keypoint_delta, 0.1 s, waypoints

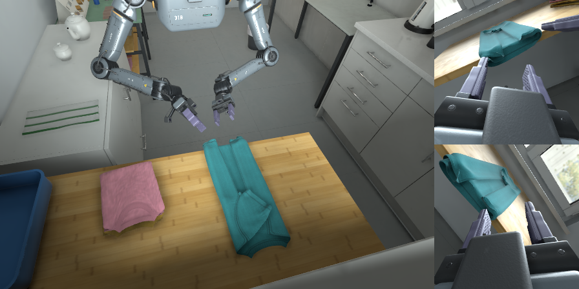R -53 653 632, 58 8 -81, -36 -87 -35, 58. L 51 703 717, 3 0 -100, -85 52 -2, 59. Base. Camera 1600, 2 77 63, 100 -3 0

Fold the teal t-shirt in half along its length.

R496513501503498500507484507 L507501495503513500497487500 B500500500
